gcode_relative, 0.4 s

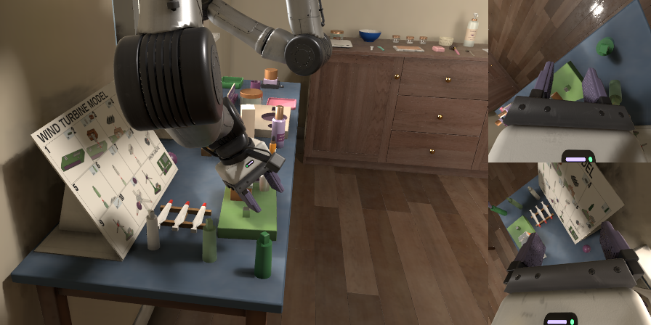R 281 -133 333, 13 75 -65, 99 -17 0, 94. L -88 154 149, -43 -25 -86, 49 73 -46, 50. Base. Camera -333 881 581, 33 -84 -43, -92 -38 3

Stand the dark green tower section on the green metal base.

T2 G91 G1 X-8.1 Y12.7 Z0.2 A7.4 B5.8 C14.2 S49.8
